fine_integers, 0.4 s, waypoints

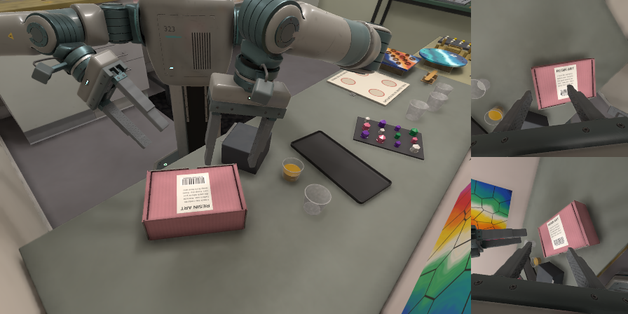R 588 -53 193, 38 67 -64, -31 -56 -77, 80. L 659 111 183, 2 -18 -98, 9 -98 18, 80. Base. Camera 1047 75 550, -73 8 -68, 7 100 5
58822,-5332,19283,-22075,5719,-2757,7961,65874,11053,18302,29609,1414,214,8015,0,0,0

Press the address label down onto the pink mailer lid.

done
